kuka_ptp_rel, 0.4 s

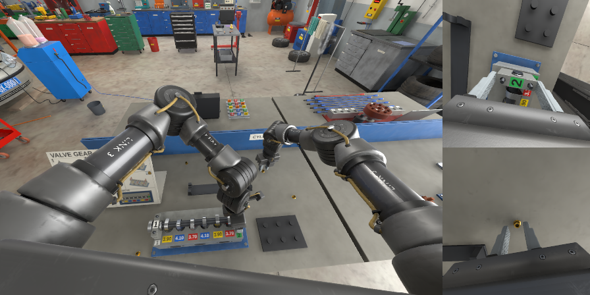R joints 79 6 -126 50 -54 14 -60, 619 -182 29, 0 0 -100, 37 -93 0, 30. L joints 89 -10 -118 118 -59 -19 -46, 310 -37 127, 2 -14 -99, -98 -19 0, 82. Torso joints 909. Base. Camera 128 9 736, 66 7 -75, 11 -99 0

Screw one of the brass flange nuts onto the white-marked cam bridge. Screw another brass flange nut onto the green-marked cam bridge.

L: PTP_REL {A1 0.31, A2 0.00, A3 0.24, A4 0.33, A5 -0.14, A6 0.17, A7 0.34}
L: GRIP(91.7)
